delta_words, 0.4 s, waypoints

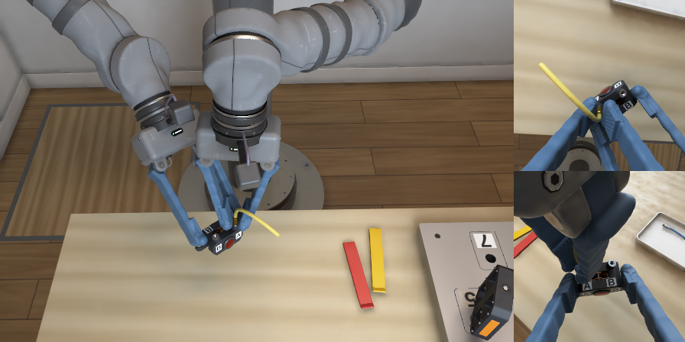R -69 592 374, 44 62 -65, -72 -18 -67, 53. L -39 573 372, -7 98 -19, -100 -6 5, 6. Camera 698, -1 78 62, 100 2 0

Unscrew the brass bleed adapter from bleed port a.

R up 1 tipaway 0 open 27 L right 0 tipaway 0 close 6
